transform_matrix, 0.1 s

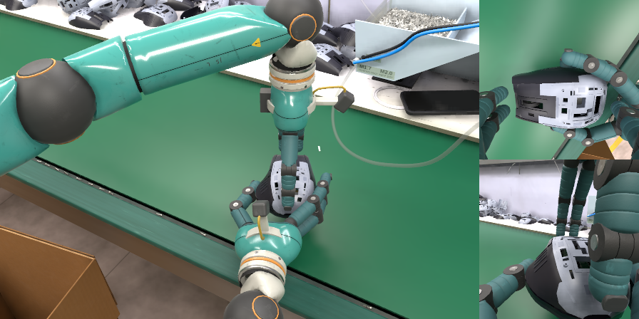R 617 -20 71, 93 37 -2, 37 -92 14, 85, tips 0 -35 146, 12 73 147, -12 60 147. L 634 -31 102, -6 -1 -100, -90 -44 6, 117, tips 0 69 145, 12 -66 147, -12 -65 147. Camera 118 -303 618, 63 44 -65, 53 -85 -6
right matrix: -0.031 0.369 0.929 0.617 0.138 -0.919 0.370 -0.020 0.990 0.140 -0.022 0.071; gripper: 0.085; thumb: 0.000 -0.035 0.146; index: 0.012 0.073 0.147; middle: -0.012 0.060 0.147
left matrix: 0.436 -0.898 -0.058 0.634 -0.900 -0.436 -0.007 -0.031 -0.019 0.056 -0.998 0.102; gripper: 0.117; thumb: 0.000 0.069 0.145; index: 0.012 -0.066 0.147; middle: -0.012 -0.065 0.147

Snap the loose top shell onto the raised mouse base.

right matrix: -0.029 0.369 0.929 0.617 0.140 -0.919 0.369 -0.020 0.990 0.141 -0.025 0.070; gripper: 0.070; thumb: 0.000 -0.006 0.136; middle: -0.012 0.018 0.144
left matrix: 0.435 -0.898 -0.058 0.633 -0.900 -0.436 -0.006 -0.031 -0.020 0.055 -0.998 0.117; gripper: 0.116; thumb: 0.000 0.067 0.145; middle: -0.012 -0.066 0.147
